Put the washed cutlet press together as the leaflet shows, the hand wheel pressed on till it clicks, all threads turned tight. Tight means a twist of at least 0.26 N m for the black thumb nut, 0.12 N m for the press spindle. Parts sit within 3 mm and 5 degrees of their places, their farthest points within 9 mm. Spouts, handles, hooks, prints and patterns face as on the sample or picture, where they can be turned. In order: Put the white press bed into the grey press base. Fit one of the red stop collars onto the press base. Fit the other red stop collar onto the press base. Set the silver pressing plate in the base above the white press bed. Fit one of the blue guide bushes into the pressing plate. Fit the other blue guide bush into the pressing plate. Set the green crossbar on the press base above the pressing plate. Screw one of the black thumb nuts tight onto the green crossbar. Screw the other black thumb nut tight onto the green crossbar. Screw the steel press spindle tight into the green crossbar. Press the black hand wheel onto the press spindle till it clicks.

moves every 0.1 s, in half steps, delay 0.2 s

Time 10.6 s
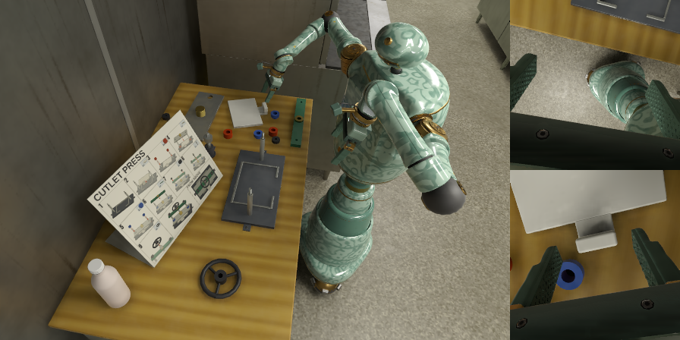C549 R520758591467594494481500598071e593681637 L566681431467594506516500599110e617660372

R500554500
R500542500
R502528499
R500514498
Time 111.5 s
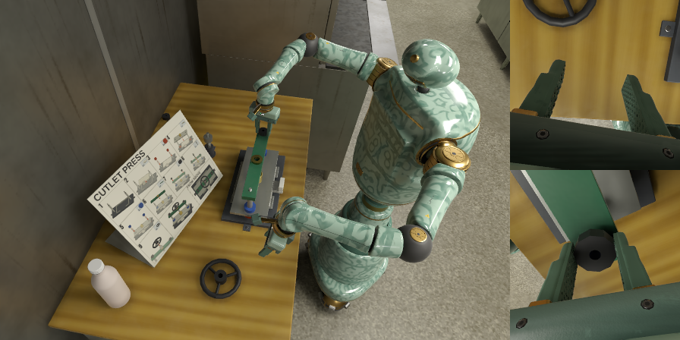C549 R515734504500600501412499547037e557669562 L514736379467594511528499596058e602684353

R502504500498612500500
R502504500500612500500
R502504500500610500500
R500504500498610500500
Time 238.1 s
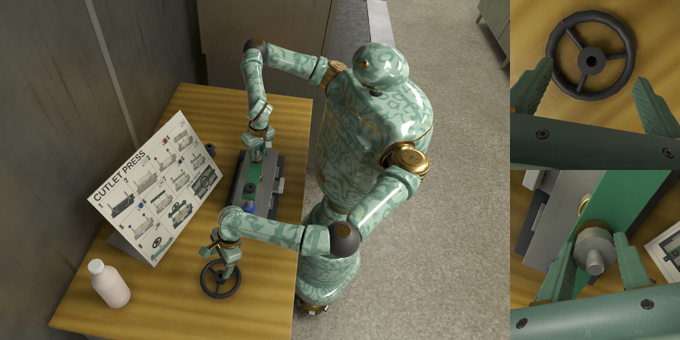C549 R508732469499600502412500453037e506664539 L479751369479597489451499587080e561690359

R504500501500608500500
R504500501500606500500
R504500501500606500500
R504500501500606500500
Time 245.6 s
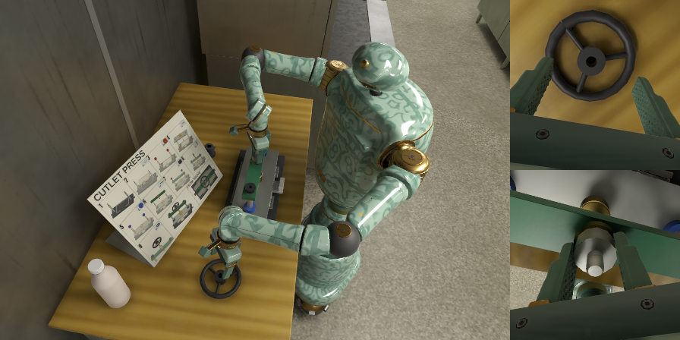C549 R508734468500600501478499597037e504673540 L479751369479597489451499587080e561690359

R502500500500580500500
R500500502500554500500
R500500502500524500500
hold
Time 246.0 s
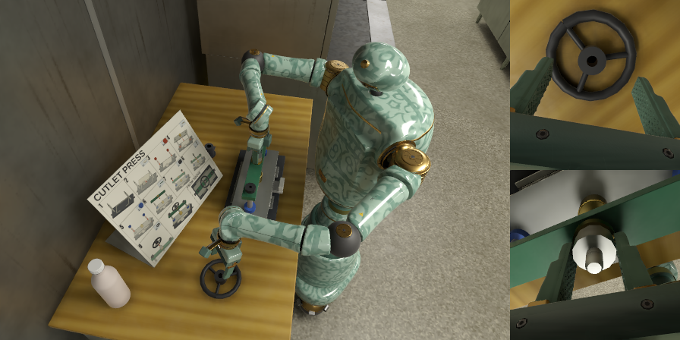C549 R509734468500600501539499592038e504676540 L479751369479597489451499587080e561690359

hold
R501500502500506500517 L502514500504502493493
L500534500508504484480
L500558500513506474500
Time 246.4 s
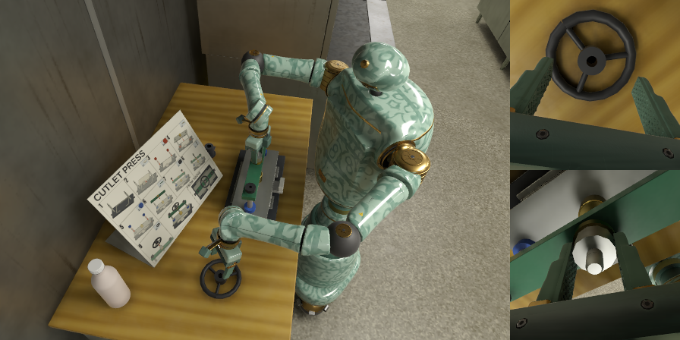C549 R509734468500600501546499589037e504677540 L479751369479597489451499587080e561690359

L500570500514506470500
L502570500510506478500
R500496500 L502560500505504489500
R502480499 L502546500
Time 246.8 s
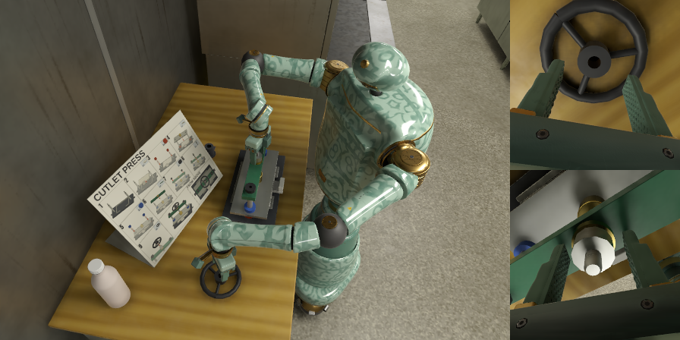C549 R509734469500600501548499588054e504677541 L479762369495600499455499589060e553695370

R501460502 L500532500500500500497
R493440519501492504500 L500516498500498502497
R482434539502482507500 L500504500500500502497
R467454566503470513500 L502498500
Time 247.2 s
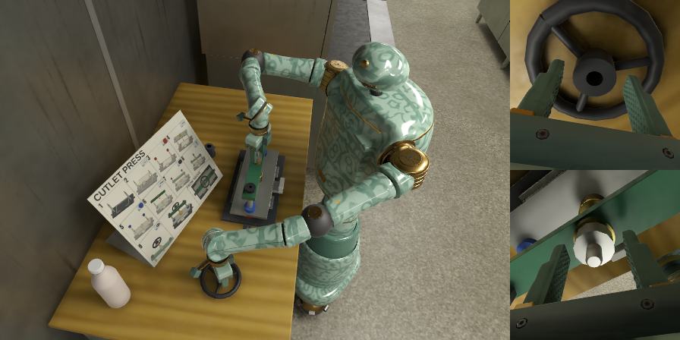C549 R509730469500600501548499588054e504675541 L479773369500600502456499590060e548700379

R455480588504460517500 L501498502500500500500
R448494600503456519500
R448498600503456519500
R448498598503456521500
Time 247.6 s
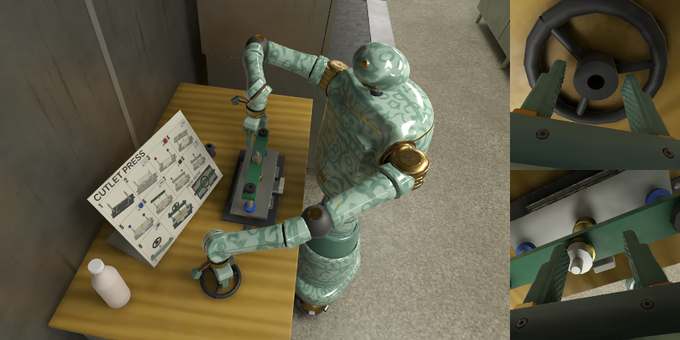C549 R502720481491600502529501596054e508667553 L479773369500600501456499590057e549701379

R449498596503454521500
R452498593501456521500
R455498588501460519500
R464498569502468515500
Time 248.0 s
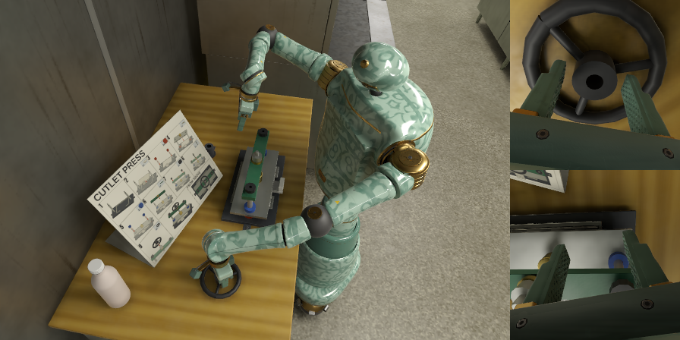C549 R490720502477597497496502600054e519668575 L479773369500600502456499590057e548701379

R474498545501478511500
R486498521500488506500 L500500498
R496500507501496502500
hold
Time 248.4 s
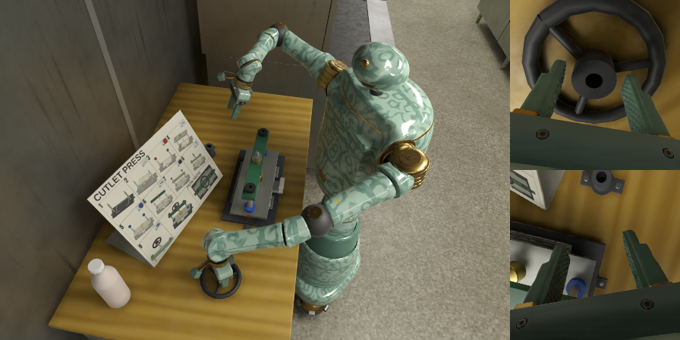C549 R483720516468595491473500596054e531673588 L479773369500600501456499590057e548701379

hold
L500498500500500500460
L500498500500500500460
L500498500500500500460
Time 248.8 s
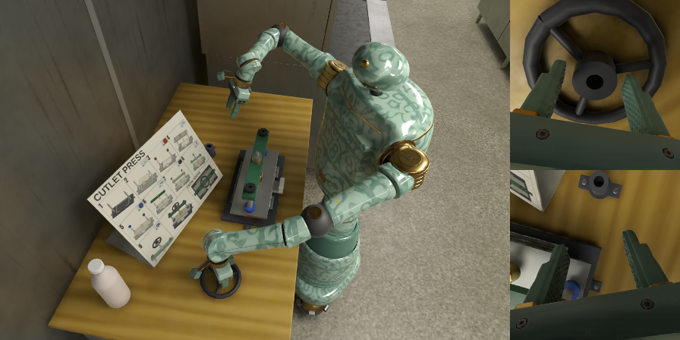C549 R482720518467594491470499595054e531673588 L479773369500600501456499590057e548701379

L500500500500500500490
L502496500500500500490
L502480500500500500490
L502460500
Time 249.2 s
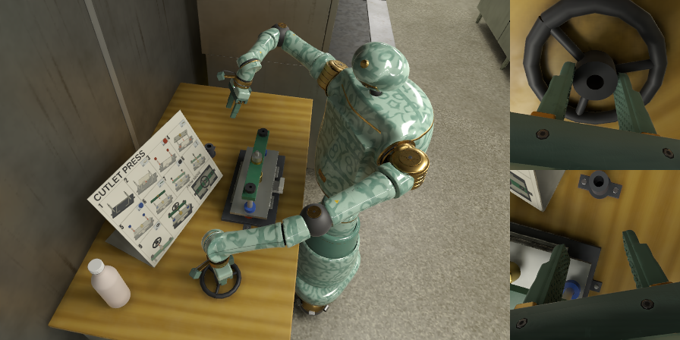C549 R482720518467594491470499595054e531673588 L479773369500600502456498590040e548701380

R502498500 L505438512500504500500
L512422526500508500500
L518414544500516500500
L524416560500522500500
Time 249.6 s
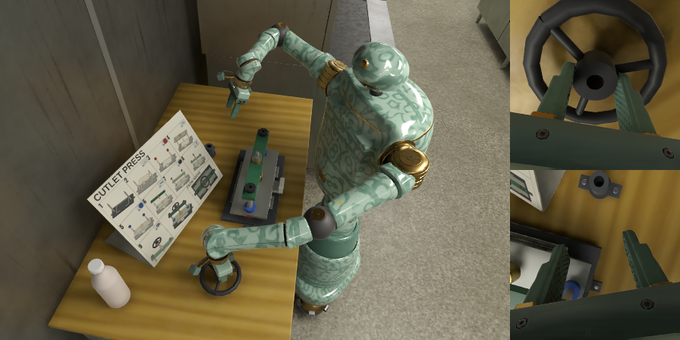C549 R481720518467594491470499595054e531673588 L479768369500600501456499590040e550697374

L526416569500524500500
L527418571500524498500
L528418569500524498500
L527418571500524498500
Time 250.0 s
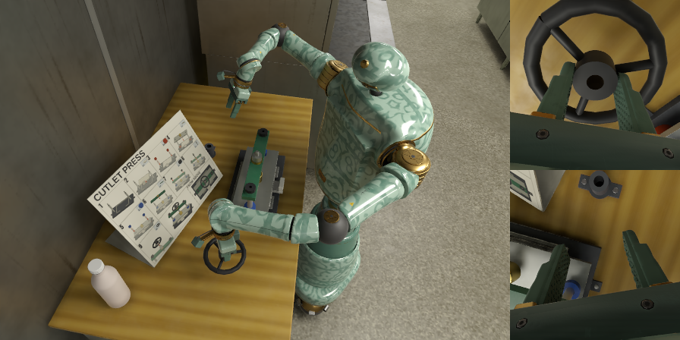C549 R482720518467594491470499595054e531673588 L483751380499600501468499595040e554686366

L525418570502524499500
L525418570502524500500
L527420573500526500500
L528426577500526498500
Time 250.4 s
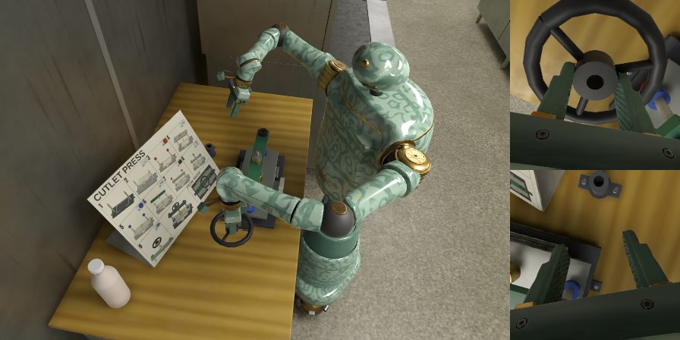C549 R482720518467594491470499595054e531673588 L489731396500600501487499599040e555676366

L530434584500526498500
L533444589500526500500
L536458594500528500500e482480537
L535474596500526500500
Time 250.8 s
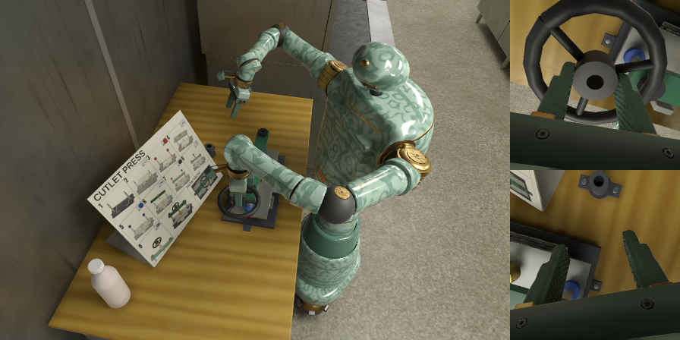C549 R482720518467594491470499595054e531673588 L495716412500600501506499600040e553666370

L537488598500526500500
L538498601502526500500
L538508601502524500500
L536512600500524500500
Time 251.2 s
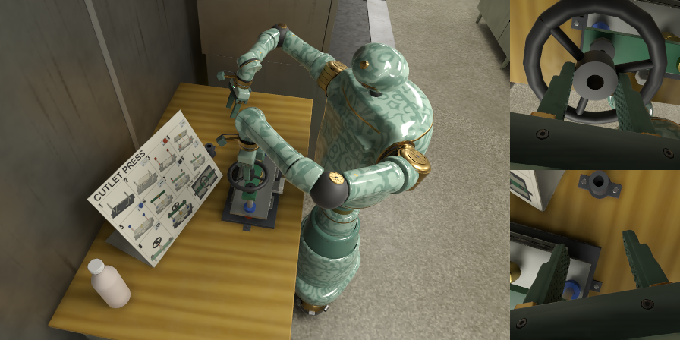C549 R482720518467594491470499595054e531673588 L502710433500600500526500596040e549663379

L535512596500522498500
L533512589500520498500
L527510571502516500500
L519506546502512500500
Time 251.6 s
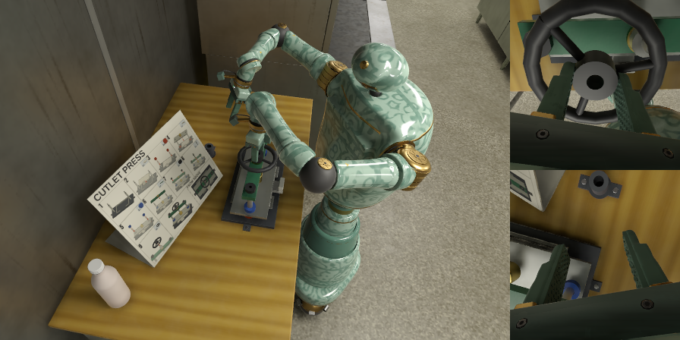C549 R482720518467594491470499595054e531673588 L510712454500600500543500590040e544664391

L509502521
L502500507500502500500
hold
hold
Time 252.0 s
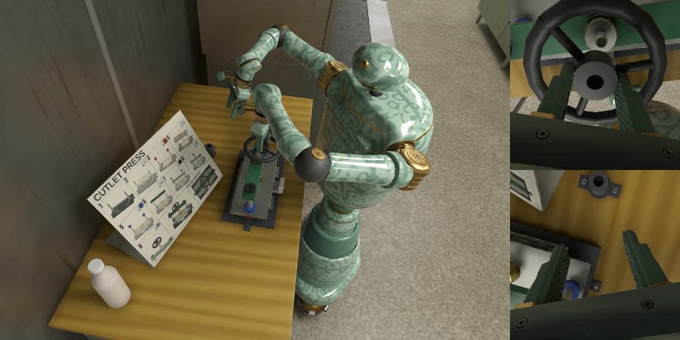C549 R482720518467594491470499595054e531673588 L514714465501600500551499586040e542665399

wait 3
L500498498
hold
L502498499
hold
hold
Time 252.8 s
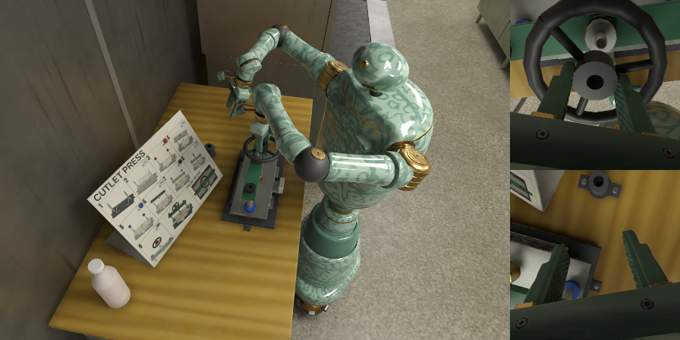C549 R482720518467594491470499595054e531674588 L514714465501600500551500586040e542665399

L492506506
L482514512502502500500
L480516515
L482514514501502502500
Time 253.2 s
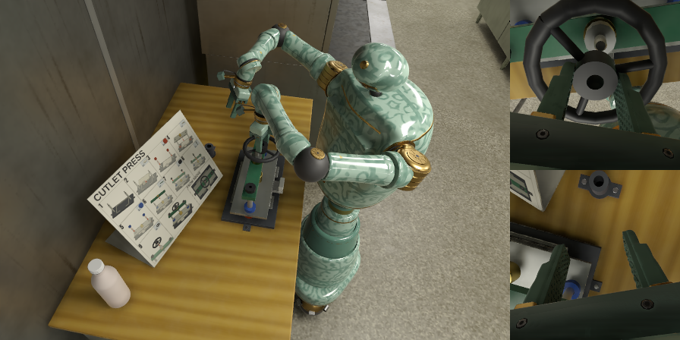C549 R482720518467594491470499595054e531673588 L513715466501600500551499586040e542665399

L490512508500502502500
L498510501
L502508500
L502508500
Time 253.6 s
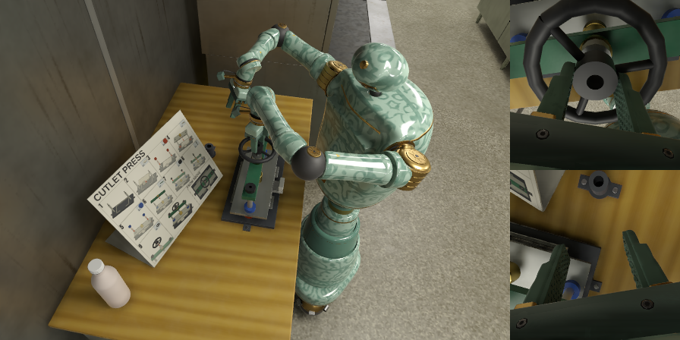C549 R482720518467594491470499595054e531674588 L509719468500600501552499585040e541667403

L500508500
L500506498
L502502499
hold
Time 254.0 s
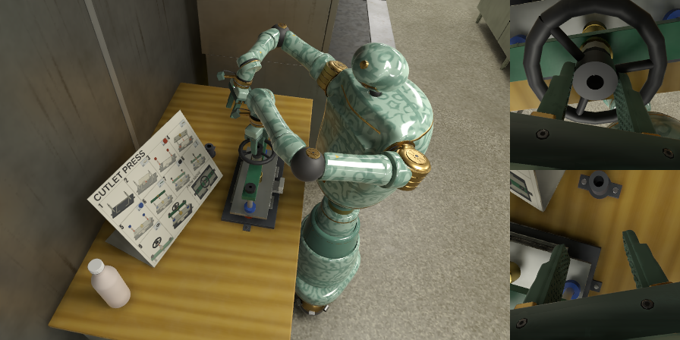C549 R482720518467594491470499595054e531674588 L509721468500600501553499585040e540668403

hold
hold
L500508500
L502518500
L502520499
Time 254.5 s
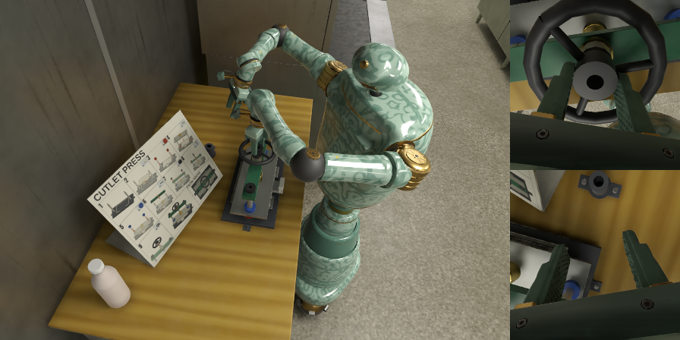C549 R482720518467594491470499595054e531674588 L509721468500600501553499585040e540669402

L502516499
L502516499
L502524499
L502530499
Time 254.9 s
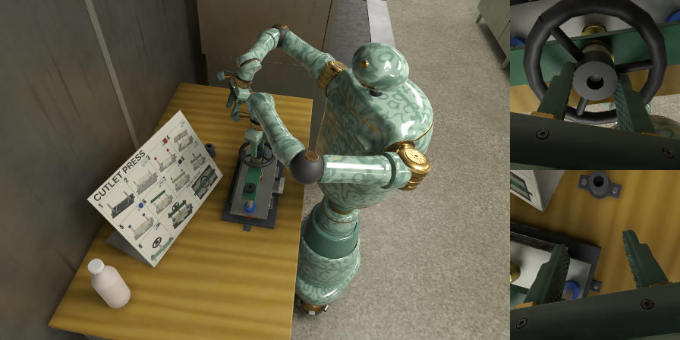C549 R482720518467594491470499595054e531673588 L509724468500600501552499585040e540671402

L502536499
hold
hold
L502526499
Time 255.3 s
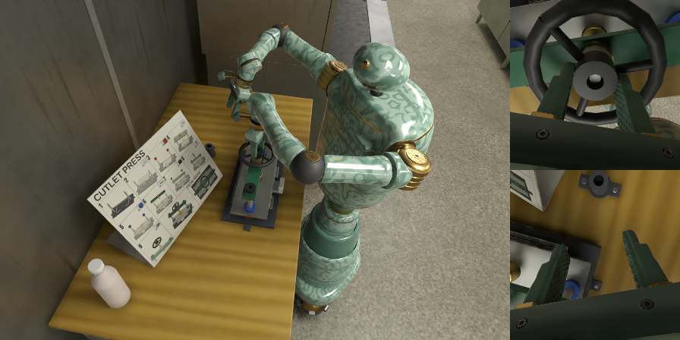C549 R482720518467594491470499595054e531673588 L509725468499600502553499585040e540671402

L502516499
L502508499
L502500499e500504502
L502496499e500504500
Re502492500 L502494499
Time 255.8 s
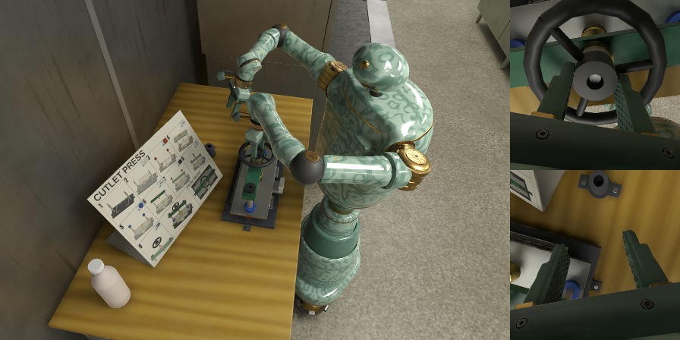C549 R482720518467594491470499595054e531674588 L509725468499600502553499585040e540671402

hold
hold
hold
hold
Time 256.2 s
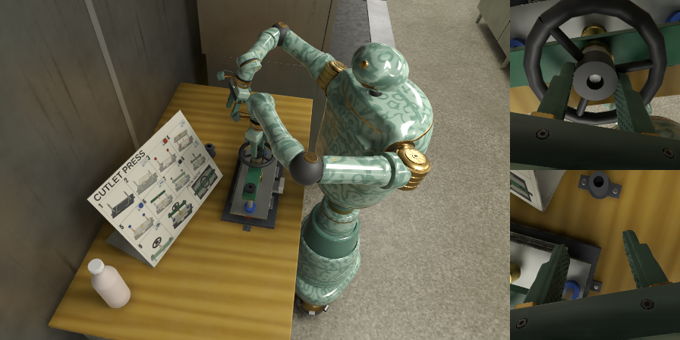C549 R482720518467594491470499595054e532673588 L509725468500600501553499585040e540672402

L502496499498506500500
L502498499498512500500
hold
L502498499500506500500
hold
